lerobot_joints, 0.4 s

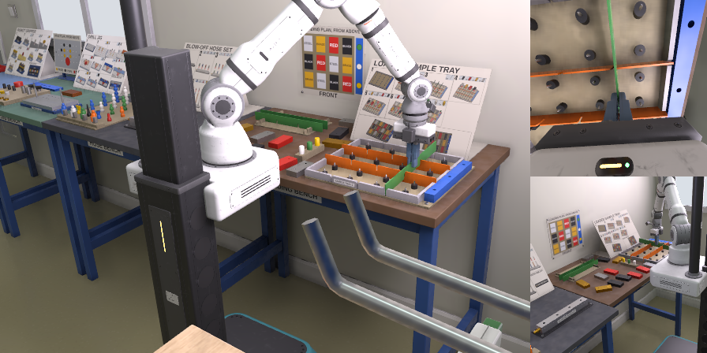R joints 46 42 103 0 35 -45, 432 -390 52, 0 0 -100, -4 -100 0, 2. Torso joints 554. Base. Camera -989 -978 673, 71 58 -40, 61 -79 -6
{"j1.pos": 46.4, "j2.pos": 41.9, "j3.pos": 103.1, "j4.pos": 0.2, "j5.pos": 34.9, "j6.pos": -44.6, "grip.pos": 2, "t1.pos": 554.2, "forward.pos": 0.0, "left.pos": 0.0, "turn_left.pos": 0.0}

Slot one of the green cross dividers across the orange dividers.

{"j1.pos": 46.3, "j2.pos": 42.0, "j3.pos": 103.3, "j4.pos": 0.3, "j5.pos": 34.7, "j6.pos": -45.0, "grip.pos": 0, "t1.pos": 554.8, "forward.pos": -0.2, "left.pos": 0.0, "turn_left.pos": 0.0}
